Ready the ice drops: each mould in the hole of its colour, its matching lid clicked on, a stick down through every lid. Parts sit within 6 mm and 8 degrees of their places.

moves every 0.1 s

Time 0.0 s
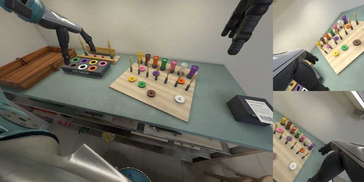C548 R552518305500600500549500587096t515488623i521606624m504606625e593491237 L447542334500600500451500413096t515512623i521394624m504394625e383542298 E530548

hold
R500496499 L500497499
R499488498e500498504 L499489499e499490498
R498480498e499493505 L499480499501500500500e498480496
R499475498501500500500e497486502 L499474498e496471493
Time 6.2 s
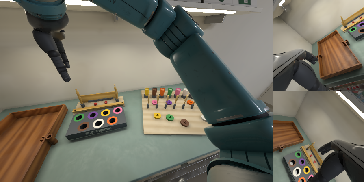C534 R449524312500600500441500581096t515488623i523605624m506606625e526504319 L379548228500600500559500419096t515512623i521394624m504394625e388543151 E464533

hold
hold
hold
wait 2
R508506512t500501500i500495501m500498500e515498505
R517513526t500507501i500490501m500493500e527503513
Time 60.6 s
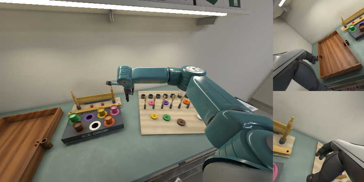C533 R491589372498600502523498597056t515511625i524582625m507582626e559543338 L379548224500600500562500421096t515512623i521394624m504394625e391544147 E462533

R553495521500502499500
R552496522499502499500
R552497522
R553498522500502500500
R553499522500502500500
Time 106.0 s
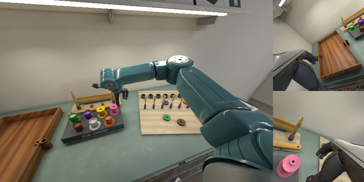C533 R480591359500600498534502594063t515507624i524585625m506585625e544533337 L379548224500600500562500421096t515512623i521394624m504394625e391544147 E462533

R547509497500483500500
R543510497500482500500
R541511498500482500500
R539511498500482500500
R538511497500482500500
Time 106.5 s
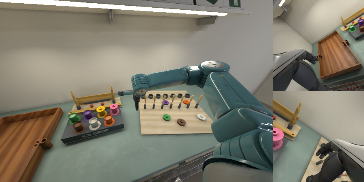C533 R501595358500600498506502600063t515507624i524585625m506585625e576538333 L379548224500600500562500421096t515512623i521394624m504394625e391544147 E462533

R538511497500482500500
R539511497501482500500
R540511498501482500500
R541512498500482500500
R544514497500482500500
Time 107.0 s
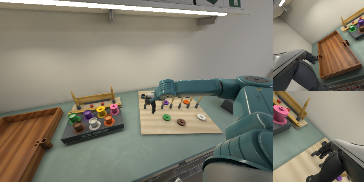C533 R524602357500600499469501595063t515507624i524585625m507585625e603546316 L379548224500600500562500421096t515512623i521394624m504394625e391544147 E462533

R547515497500482500500
R549517497500485500500e532516448
R547519498501488500500e525514452
R537520498501493500500
R527519498500497500500
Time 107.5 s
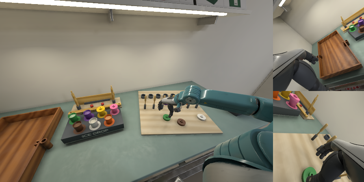C533 R547611356500600501447499585063t515507624i524585625m507585625e618553292 L379548224500600500562500421096t515512623i521394624m504394625e391544147 E462533

R515513499
hold
hold
hold
R500508500t501506500i500495500m500495500
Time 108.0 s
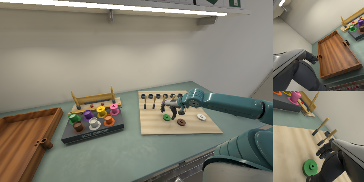C533 R551615355500600500446500584062t515508624i524585625m507585625e620553289 L379548224500600500562500421096t515512623i521394624m504394625e391544147 E462533

R500515501
R500516501t500505500i500495500m500495500
R500512500t500504500i500495500m500496500
R500507500t500504500i500495500m500496500
R500504500t500504500i500495500m500496500
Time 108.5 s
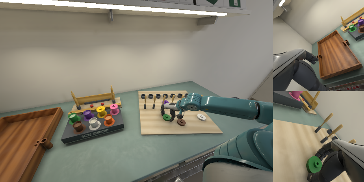C533 R551621355500600500446500584048t515514624i524577625m506578625e619552291 L379548224500600500562500421096t515512623i521394624m504394625e391544147 E462533

Rt500504500i500495500m500496500
Rt500499500i500501500m500496501
Ri500501500m500499501
Rt500505500i500498500m500500499
Rt501510499i500495499m500499499
Rt501513499i500494499m500497499
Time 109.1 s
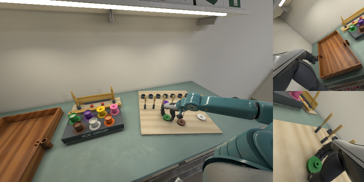C533 R551621355500600500446500584045t515515624i524575625m506575625e619552291 L379548224500600500562500421096t515512623i521394624m504394625e391544147 E462533

Rm500496499
Rm500495499
Ri499495499
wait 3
R499499500
R497487500e501503498
R492473500e500503500
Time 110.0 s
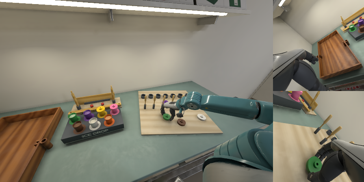C533 R550617355500600500446500584044t515516625i524575625m507574625e619553291 L379548224500600500562500421096t515512623i521394624m504394625e391544147 E462533

R478466498500499500500e496499510
R464466496500498500500e490495524
R454471496500497500500e483491535
R449478496500496500500e477490541
R446483496500496500500
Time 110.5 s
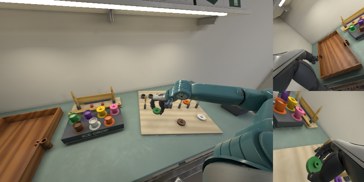C533 R529602353500600500442500582044t515516625i524575625m507574625e612550304 L379548224500600500562500421096t515512623i521394624m504394625e391544147 E462533

R446486495500496500500
R445488495500495500500
R445491495500495500500
R444493495500495501500e452481536
R444494495500494501500e452482530
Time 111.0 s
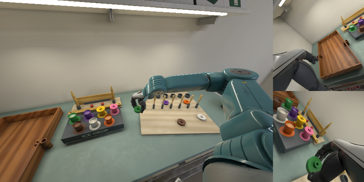C533 R499597351500600500435500576044t515516625i524575625m507574625e591541326 L379548224500600500562500421096t515512623i521394624m504394625e391544147 E462533

R444494496500494500500
R444496495500494500500
R444496495500495501500
R444496495500495501500
R444496495501494501500e446491508
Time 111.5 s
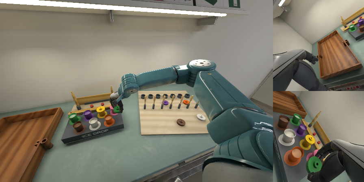C533 R472595349500600499429501570044t515516625i524575625m507574625e562536337 L379549224500600500562500421096t515512623i521394624m504394625e391545147 E462533

R445498495501494501500
R445498495500495501500
R444497495500495500500
R444498496501495500500
R444498496501495501500
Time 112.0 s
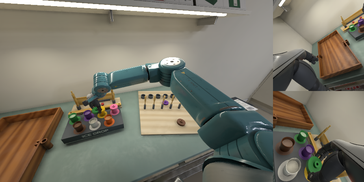C533 R439594346501600500422501562043t515516625i524575625m507574625e534535336 L379548224500600500562500421096t515512623i521394624m504394625e391544147 E462533

R444499495500496501500
R445499496500496501500
R445501496501497501500
R448503497501498501500
R459506497
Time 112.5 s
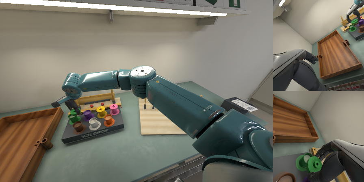C533 R411595343500600499418501558043t515516625i524575625m507574625e506539325 L379548224500600500562500421096t515512623i521394624m504394625e391544147 E462533

R472508499
R485506500
R495502501t500512498
hold
hold
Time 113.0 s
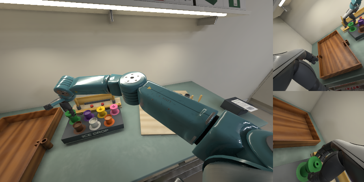C533 R405597342500600500418500558043t515516624i524575625m507574625e497542318 L379548224500600500562500421096t515512623i521394624m504394625e391545147 E462533

hold
R500504502500500498500
R500509502499500496500
R499511500499500496500
R499509500e497510497
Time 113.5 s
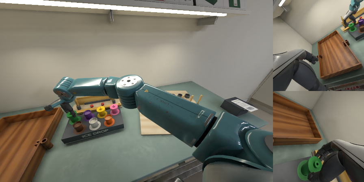C533 R405600343504600499418504558043t515516624i524575625m507575625e495544316 L379548224500600500562500421096t515512623i521394624m504394625e391545147 E462533

R500507500
R501506501
R500503500
hold
hold
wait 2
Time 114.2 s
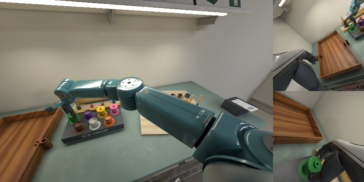C533 R405601343504600499418504558043t515516624i524575625m507575625e495546316 L379548224500600500562500421096t515512623i521394624m504394625e391544147 E462533

R500503500t501514498i499493500m500494499
R500506500t502522496i499489499m499491498
R500508500t502525495i499488498m499489497
R500510500t502526494i499487497m500488497
Rm500489497
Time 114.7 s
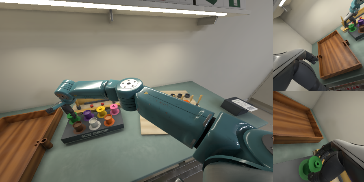C533 R405602343504600499418503558042t515516624i524574625m506573624e495547316 L379548224500600500562500421096t515512623i521394624m504394625e391544147 E462533

R501509500
hold
R501508500
R501507500t502520497i499491499m500492499
R501504500t501507500i500497500m500497500
R501500500t500499500i500501500m500501500
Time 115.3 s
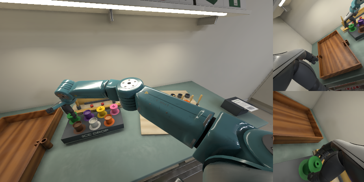C533 R405602343504600499418503558044t515515625i525574625m506574625e495547316 L379548224500600500562500421096t515512623i521394624m504394625e391544147 E462533

R500500500t500499500i500501500
Rt500499500i500502500m500502500
Rt500498500i500502500m500502500
Rt500495500i500506500m500506500
Rt500493499i499509500m500509500
Rt500496500
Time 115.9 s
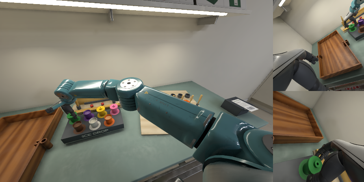C533 R405602343504600499418504558056t515509624i524581625m506581625e495547316 L379548224500600500562500421096t515512623i521394624m504394625e391544147 E462533

hold
R500497500m500502500
R501485500i500501500m500501501
R503470502
R512462507500503500500
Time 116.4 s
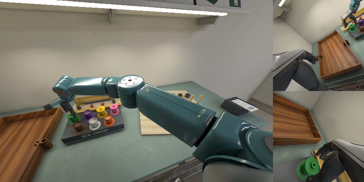C533 R406596343504600499418504558063t515508625i524586625m506586625e496543317 L379548224500600500562500421096t515512623i521394624m504394625e391544147 E462533

R523462514500507500500
R535472521500512500500
R542483525500516500500
R544494526500518500500
R542500525500518500500
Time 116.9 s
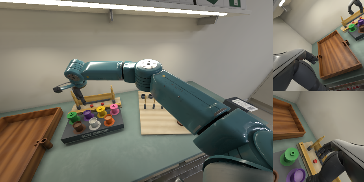C533 R424583354503600499434503575063t515508625i524586625m506585626e512534328 L379548224500600500562500421096t515512623i521394624m504394625e391544147 E462533

R540504523500518499500
R537505521500518499500
R535507520500519499500
R534507520500519500500
R533507519501519500500
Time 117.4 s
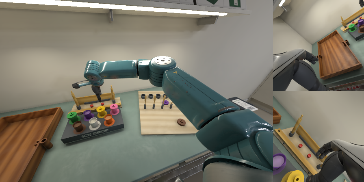C533 R444586365503600498463503593063t515508625i524586625m506585626e525533333 L379548224500600500562500421096t515512623i521394624m504394625e391544147 E462533

R532507518501518499500
R531507516500518499500
R531507515500518500500
R531507515500519500500
R531507514500519500500
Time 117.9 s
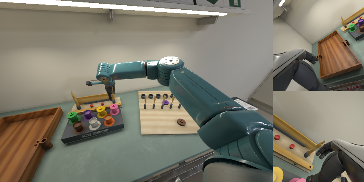C533 R460590374502600498496502600063t515508625i524586625m506585626e533534336 L379548224500600500562500421096t515512623i521394624m504394625e391544147 E462533

R531507513500518499500
R531507512501518499500
R531507512501519500500
R531507511500519500500
R531506510500518500500
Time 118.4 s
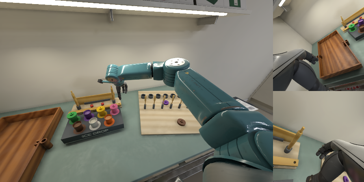C533 R477593380501600498530501595063t515508625i524586625m506585626e539535337 L379548224500600500562500421096t515512623i521394624m504394625e391544147 E462533

R532506510500518499500
R532507509500519499500
R532507509500519500500
R533507508501518500500
R534506508501518500500
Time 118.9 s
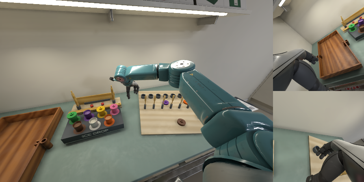C533 R494597385501600498560501580063t515508625i524586625m506585626e546538338 L379548224500600500562500421096t515512623i521394624m504394625e391544147 E462533

R534507507500519499500
R535507506500519499500
R536507506500518500500
R537507505501518500500
R538508505501519500500
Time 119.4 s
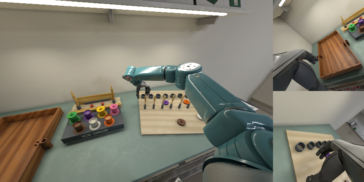C533 R513600389500600499584500555063t515508625i524586625m506585626e553540338 L379548224500600500562500421096t515512623i521394624m504394625e391544147 E462533

R540508505500519500500
R542508505500518500500
R544509504500518500500e519501497
R548511505500518500500
R550512506500518499500
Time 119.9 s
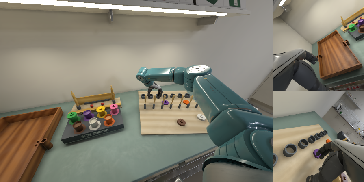C533 R536605392499600499597501523063t515508625i524586625m506585626e564542337 L379548224500600500562500421096t515512623i521394624m504394625e391544147 E462533

R551514505500516499500
R549515505501513500500
R540517504501508500500
R527516503
R514511502
